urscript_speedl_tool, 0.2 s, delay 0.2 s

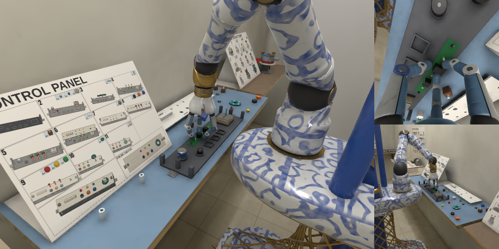R 57 409 689, -2 100 2, -87 -3 50, 26, tips 0 -20 146, 19 11 146, -18 11 146. Base. Camera 433, 2 48 88, 100 -3 0

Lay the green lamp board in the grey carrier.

speedl(in_tool([0.009, 0.004, -0.121, 0.12, 0.07, 0.00]), a=5)
rq_move(194)
set_thumb([0.000, 0.000, 0.000])
set_index([0.009, 0.002, 0.001])
set_middle([-0.003, 0.003, 0.005])
set_base([0.000, 0.000, 0.00])
